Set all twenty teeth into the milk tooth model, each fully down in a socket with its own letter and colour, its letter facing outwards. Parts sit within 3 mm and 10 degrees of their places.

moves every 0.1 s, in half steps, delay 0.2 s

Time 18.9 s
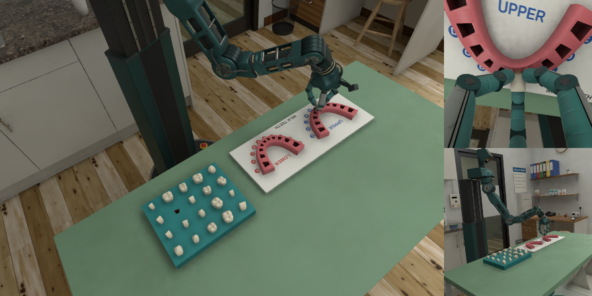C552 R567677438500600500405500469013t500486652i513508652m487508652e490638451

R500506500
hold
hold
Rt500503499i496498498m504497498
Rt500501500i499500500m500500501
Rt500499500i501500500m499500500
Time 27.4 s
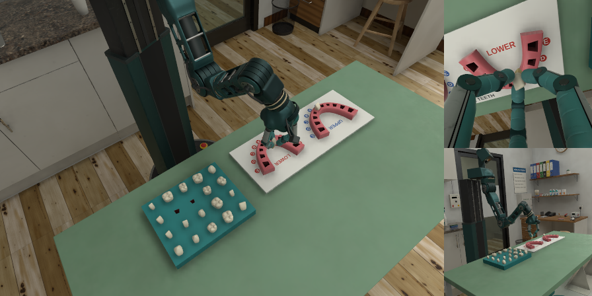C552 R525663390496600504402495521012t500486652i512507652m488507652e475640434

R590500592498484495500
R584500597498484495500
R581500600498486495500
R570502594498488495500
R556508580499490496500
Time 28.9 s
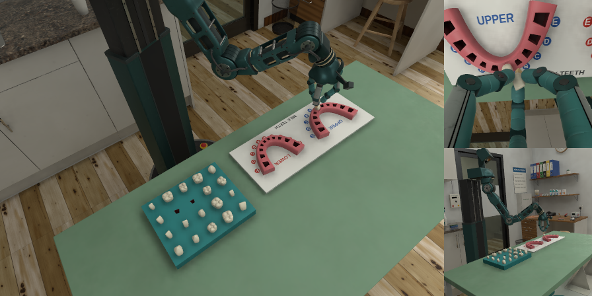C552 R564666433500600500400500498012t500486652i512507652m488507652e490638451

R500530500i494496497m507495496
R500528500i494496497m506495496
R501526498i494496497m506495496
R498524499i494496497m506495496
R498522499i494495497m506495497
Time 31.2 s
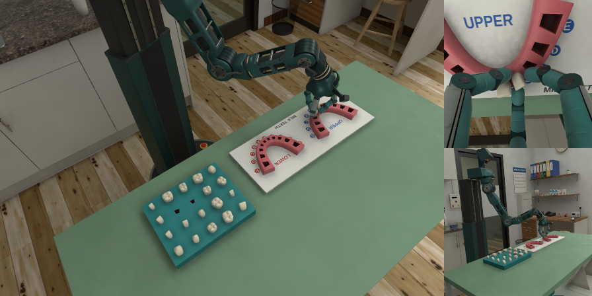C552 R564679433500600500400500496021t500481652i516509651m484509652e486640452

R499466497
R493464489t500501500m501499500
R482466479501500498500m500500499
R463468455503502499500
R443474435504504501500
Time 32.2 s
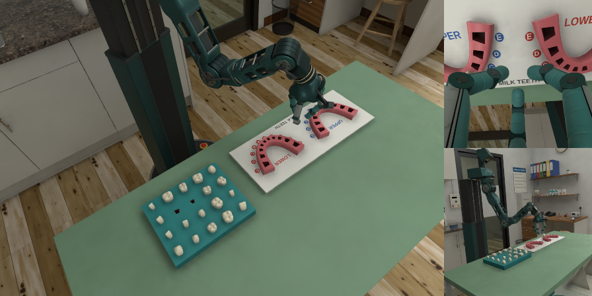C552 R546666415500600502400500501029t500477653i520511653m480512653e480641444

R391500426501510504500
R391500431499510502500
R390502434499510502500
R388500440497512501500
R386500444496512501500
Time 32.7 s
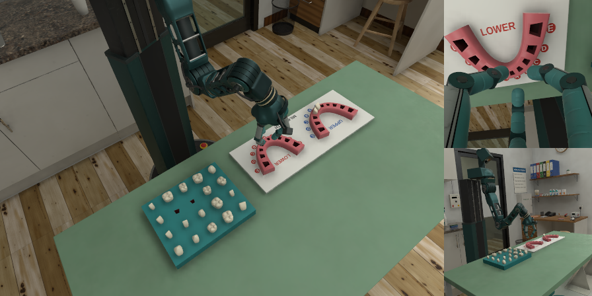C552 R518666395498600504400498509029t500477653i520511653m480511653e468643439

R386500450496512499500
R389502455494512498500
R404506465496512501500
R422510474497510501500
R449514483499508502500
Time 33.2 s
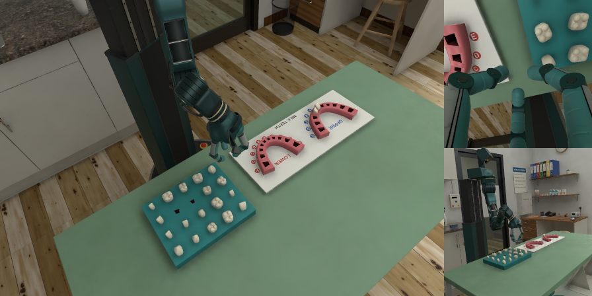C552 R488666381500600501402500520029t500477653i520511653m480511653e456645437

R469514491500506500500
R487510495
R496504499
hold
hold
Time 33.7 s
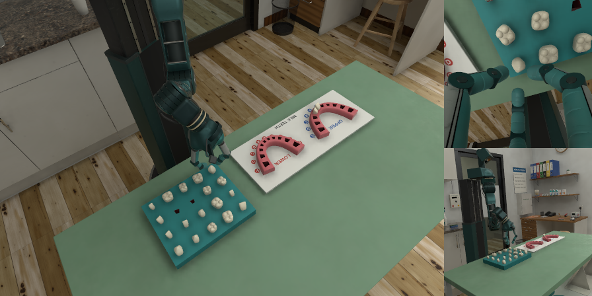C552 R475669376501600500403501526029t500477653i520511653m480511653e452645438

R500512500499498502500
R500526500499496502500
R500536500
R500540500
R500538500
R500530500
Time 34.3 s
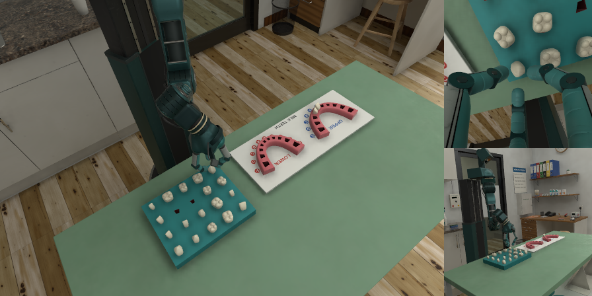C552 R475674376500600500403500524029t500477653i520511653m480511653e452646439

R500520500
R499512502t500503500i497498500m503498500
R499506502t500505500i495497500m505497500
Rt500505500m505497500
R501504498t500505500i495497500m505497500
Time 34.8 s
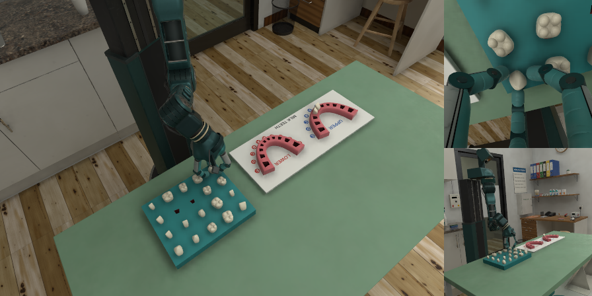C552 R475680376500600500403500524027t500478653i518511652m481511653e452646442

Rt500500499i499500500m505497500
Rt500503498i496498498m504498498
Rt500507497i492496496m507496496
Rt500508497i491495495m508495495
R500502500
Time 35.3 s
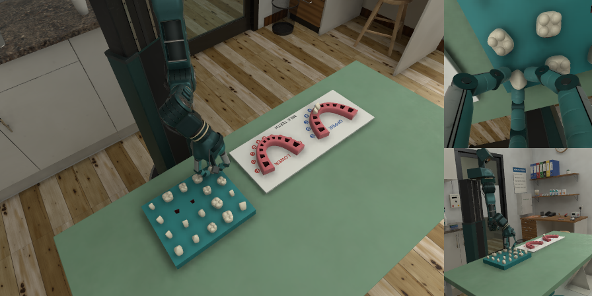C552 R475680376500600500403500524020t500481653i516509653m485509653e452646442

R500496500
R500486500
R500472500
R502462501
R512458502498496499500
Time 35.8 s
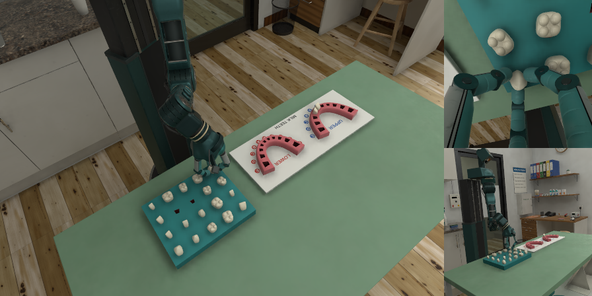C552 R475680376500600500403500524018t500482652i515509652m486508652e452646442

R528456504496490499500
R553456511496484499500
R577458517498482499500
R597466527500478500500
R608476537503476499500
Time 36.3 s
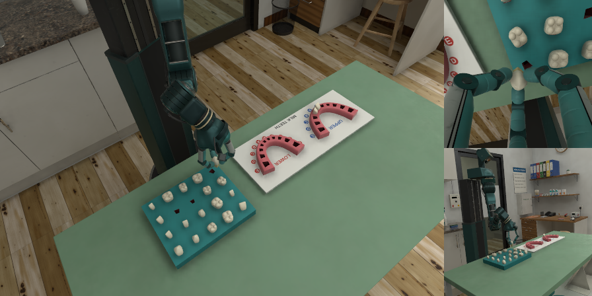C552 R481669378500600497402501518018t500482652i515509652m486508652e454645438

R611486547504474499500
R608494554506476500500
R607498558506478500500
R607500562504478499500
R606500564503480499500
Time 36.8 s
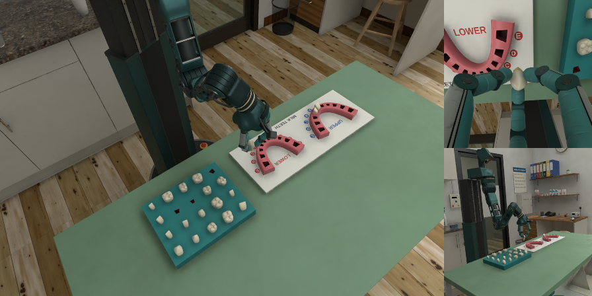C552 R508663388500600500400500496018t500482652i515508652m486508652e465643435

R606500566503480499500
R605500568501482498500
R606500572499482497500
R602500577499484497500
R597502580499484497500
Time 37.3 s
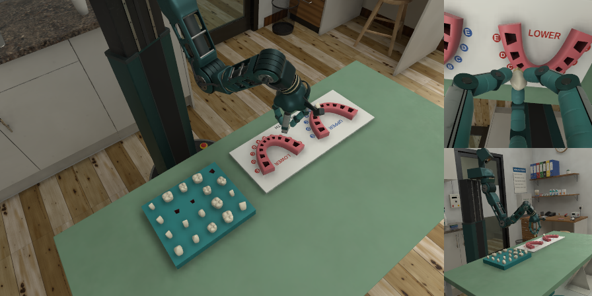C552 R534663403499600502402499479018t500482652i515508652m486508652e478640438

R580506572499486497500
R562512559499490497500
R541514540499494497500
R523514523
R509510510
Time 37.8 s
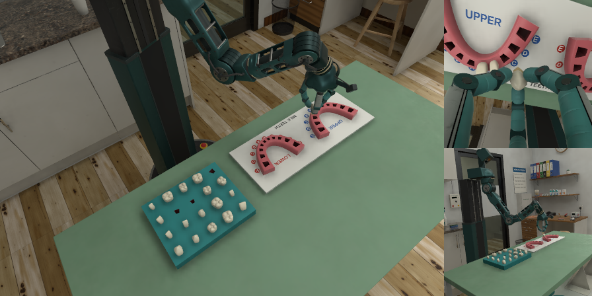C552 R559664424499600500406500465018t500482652i515508652m486508652e490636444

R503504503500500500500
hold
hold
R500512500500498500500
R500524500500496500500
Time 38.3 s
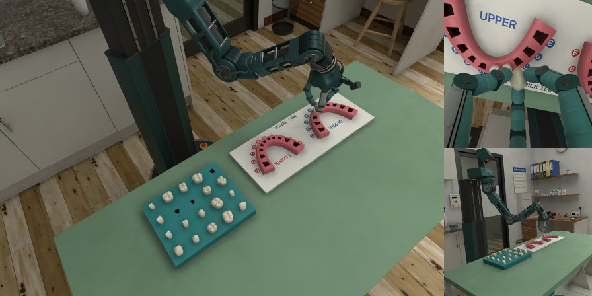C552 R563666428500600500407500464018t500482652i515508652m486508652e491636445

R498530499
R499530497
R500530500
R500528500
R500524500
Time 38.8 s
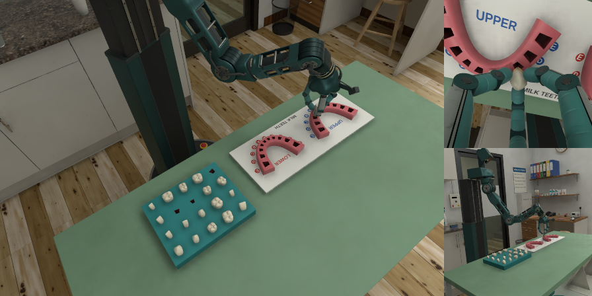C552 R563672428500600500407500462018t500482652i515508652m486508652e490637446

R500520500
R500516500
R500510500
hold
R500502500
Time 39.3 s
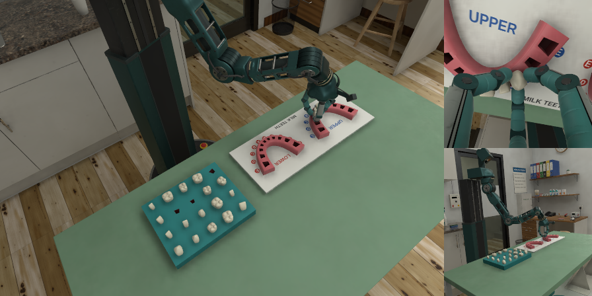C552 R563678428500600500407500462018t500482652i515508652m486508652e488638447

Ri493494496m508494496
hold
Rt500505498i495496497m506496497
Rt500502499i498499499m502499499
Rt500499500i501500500m499500500
Rt500498500m499501500
Rt500498500i502501500m498501500
Rt500498500i502501500m498501500
Rt500497500i503502500m497502500
Rt500496500i503502500m497502500
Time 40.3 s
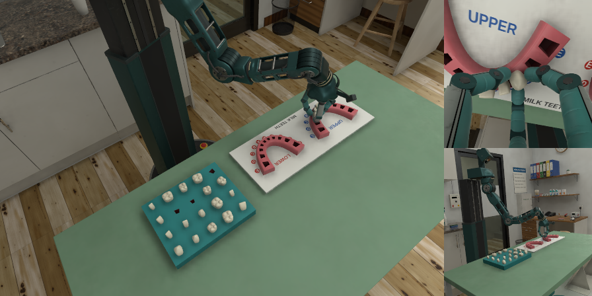C552 R563678428500600500407500462021t500480652i516509652m484509652e488638447

Rt500498500i503502500m497502500
hold
Rt500498500i505503501m495503501
R501492498i505503501
R501482498i506503501m498501500
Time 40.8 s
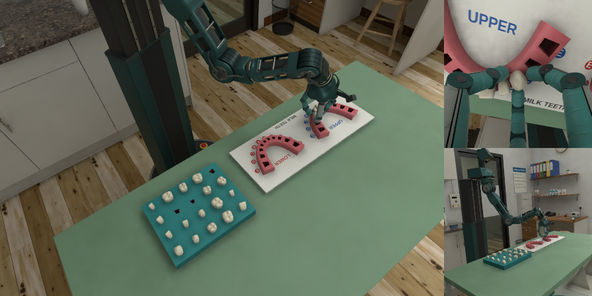C552 R563679428500600500407500462028t500477652i519511651m481511652e488638447

R501472498i502501501
R498466499i499499500
R493462491501500498500
R485464477501502498500
R470468455503506499500
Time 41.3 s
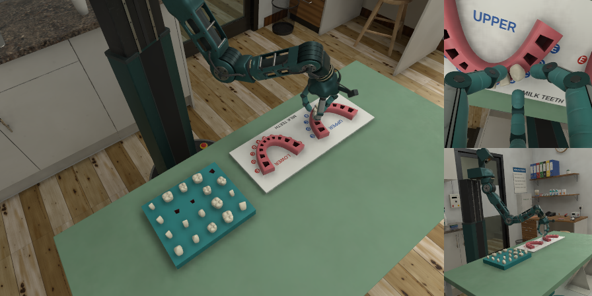C552 R562672427500600500407500462035t500475652i523513653m478513652e489637446

R452474434502512501500
R429484419503514503500
R414494415502516505500
R407498415502518505500
R406500419502520505500
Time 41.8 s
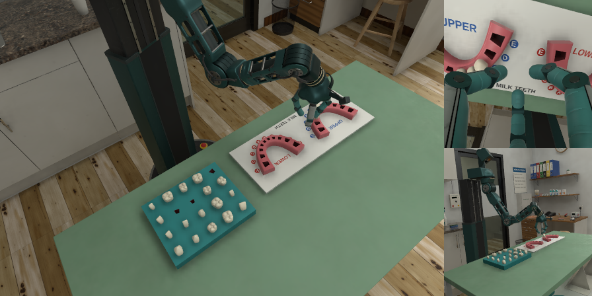C552 R550666412500600502404501471034t500475652i522513652m478513652e485638440

R405500421501520503500
R403500422499522502500
R401502426499522502500
R401500428499522502500
R400500430497522501500
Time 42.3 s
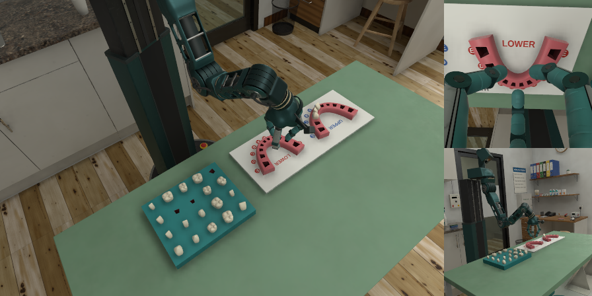C552 R525666391499600503401499489034t500475652i522513652m478513652e474640433

R401500434496524501500
R397500439496524501500
R396502445496524501500
R409506456496520501500
R427510467497516501500
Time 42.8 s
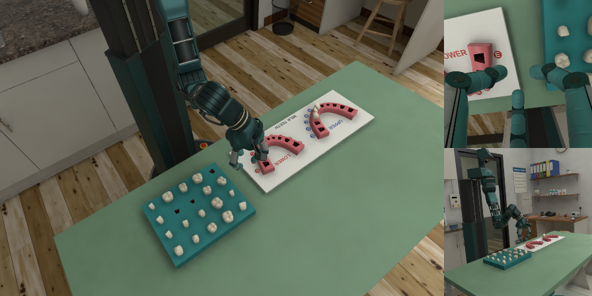C552 R500666374500600502400500508034t500475652i522513652m478513652e463641429

R451512478500512500500
R471514487500508500500
R488510493
R498504499499502502500
hold
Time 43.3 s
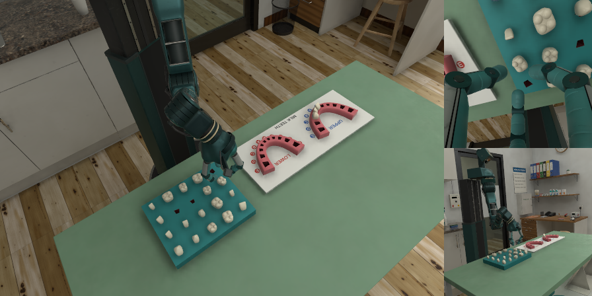C552 R483668366501600500402501522034t500475652i522513652m478513652e456641428

hold
R500512500500496500500
R500528500500494500500
R500538500
R500540500
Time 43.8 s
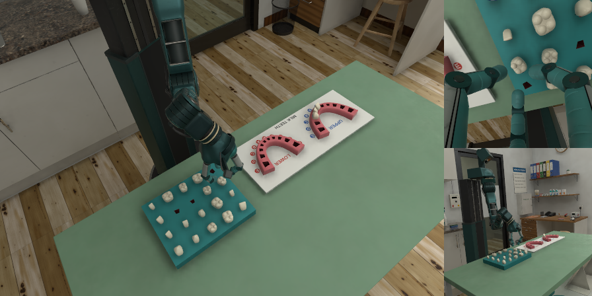C552 R483671366500600500402500521034t500475652i522513652m478513652e456641428

R499536502
R499530502
R500520500
R500512500t500502500i498499500m501499500
Rt500504500i496498500m503498500
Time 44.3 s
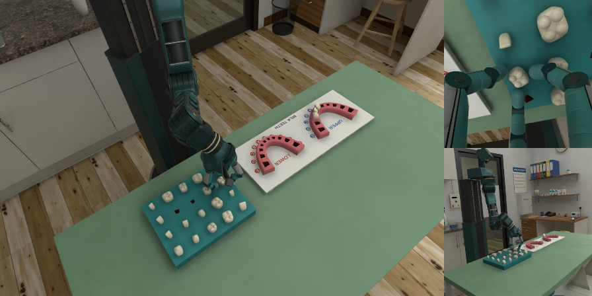C552 R483679366500600500402500520034t500475652i522513652m478513652e455643431

Rt500504500i496498500
Rt500504500i496498500m503498500
Rt500504500i496498500m503498500
Rt500499500i496498500m503498500
R500504500t500499500i501500500m504498500
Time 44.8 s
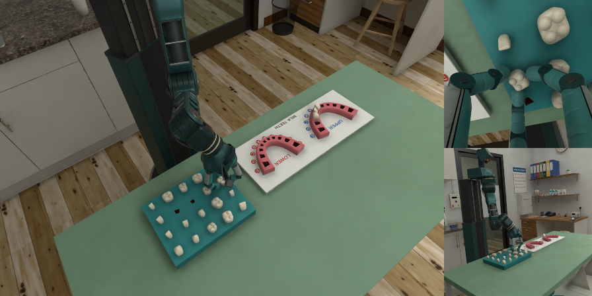C552 R483680366500600500402500520026t500479652i518511652m481511652e455643432

Rt500503499i497498499m503498499
Rt500508497i493496496m507496496
Ri491495496m507496496
R500502500
R500494500m507496497
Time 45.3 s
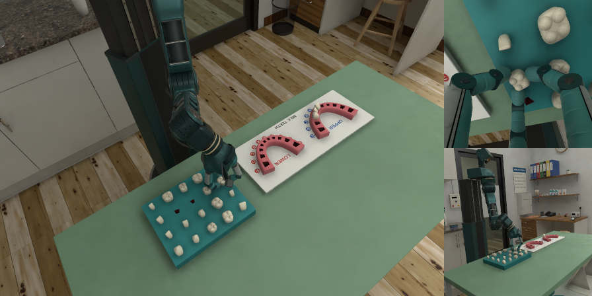C552 R483681366500600500402500520022t500481652i517510652m483510652e455643432

R500486500
R500472500
R502462501
R512456502498496499500
R526454505496490499500
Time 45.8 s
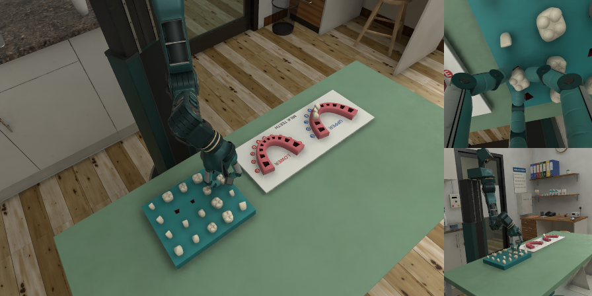C552 R483678366500600500402500520022t500481652i517510652m483510652e455642431

R550456514498482499500
R574460525500476500500
R591466535502470501500
R600474547503468499500
R603486557504466499500
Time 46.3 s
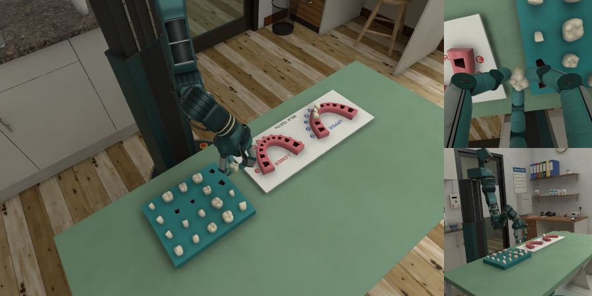C552 R495665370500600498400501506022t500481652i517510652m483510652e459640427

R601494562504468501500
R598498565504470501500i492497496m507497497
R599500568504470501500i492497496m507497497
R598502570504470499500i492497497m508497497
R596500569503472499500i492497497m508497497
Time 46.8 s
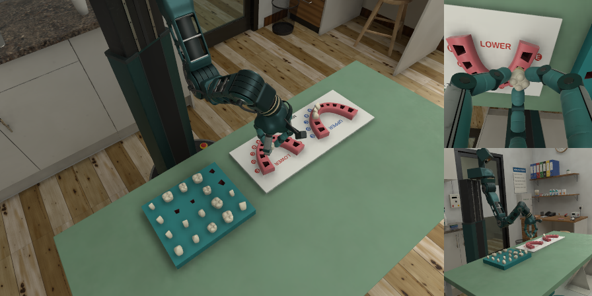C552 R522663386499600501403499477022t500481652i516509652m483510652e472638428

R596500571501474498500i491497497m508497497
R594500575499474497500i491497496m508497497
R592500580499474497500i491497496m508497497
R588500581498476495500i491497496m508497497
R571504573499480496500i491497496m508497496
